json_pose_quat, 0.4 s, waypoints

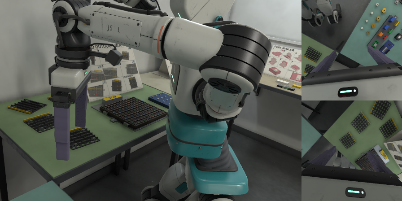R 491 -47 311, 0 0 -100, 0 -100 0, 128. L 399 360 238, 0 0 -100, 0 100 0, 128. Base. Camera 265 860 551, -5 -92 -38, -99 0 13
{"right": {"position": [0.491, -0.047, 0.311], "rotation": [0.001, -1.000, -0.001, 0.000], "gripper": 0.128}, "left": {"position": [0.399, 0.360, 0.238], "rotation": [0.001, 0.000, -1.000, 0.000], "gripper": 0.128}, "base": [0.000, 0.000, 0.000]}

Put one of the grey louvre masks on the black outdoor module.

{"right": {"position": [0.491, -0.047, 0.312], "rotation": [0.000, -1.000, -0.001, 0.000]}, "left": {"rotation": [0.000, 0.000, -1.000, 0.000]}, "base": [0.012, -0.001, -0.255]}
